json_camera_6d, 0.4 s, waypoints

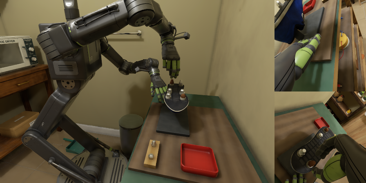R 168 -82 718, 1 92 38, 9 38 -92, 27, tips 15 26 124, 24 68 125, 6 69 125, -10 40 66, -22 39 60. L 111 45 889, 3 95 30, -26 -28 92, 28, tips 56 -104 74, 26 -141 101, 5 -153 102, -18 -145 97, -40 -123 85. Base. Camera 400, -2 -92 -38
{"right": {"position": [0.168, -0.082, 0.718], "rotation": [0.996, -0.039, 0.080, 0.089, 0.380, -0.921], "gripper": 0.027, "thumb": [0.015, 0.026, 0.124], "index": [0.024, 0.068, 0.125], "middle": [0.006, 0.069, 0.125], "ring": [-0.010, 0.040, 0.066], "little": [-0.022, 0.039, 0.060]}, "left": {"position": [0.111, 0.045, 0.889], "rotation": [-0.965, 0.103, -0.240, -0.259, -0.284, 0.923], "gripper": 0.028, "thumb": [0.056, -0.104, 0.074], "index": [0.026, -0.141, 0.101], "middle": [0.005, -0.153, 0.102], "ring": [-0.018, -0.145, 0.097], "little": [-0.040, -0.123, 0.085]}, "base": [0.000, 0.000, 0.000]}

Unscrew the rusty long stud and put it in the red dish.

{"right": {"position": [0.168, -0.079, 0.719], "rotation": [0.996, -0.039, 0.080, 0.089, 0.380, -0.921], "gripper": 0.026, "thumb": [0.015, 0.029, 0.124], "index": [0.024, 0.068, 0.125], "middle": [0.006, 0.068, 0.125], "ring": [-0.010, 0.040, 0.067], "little": [-0.021, 0.039, 0.059]}, "left": {"position": [0.111, 0.047, 0.891], "rotation": [-0.965, 0.103, -0.240, -0.259, -0.285, 0.923], "gripper": 0.028, "thumb": [0.056, -0.103, 0.074], "index": [0.027, -0.143, 0.097], "middle": [0.005, -0.153, 0.102], "ring": [-0.018, -0.145, 0.097], "little": [-0.040, -0.123, 0.085]}, "base": [0.000, 0.000, 0.000]}
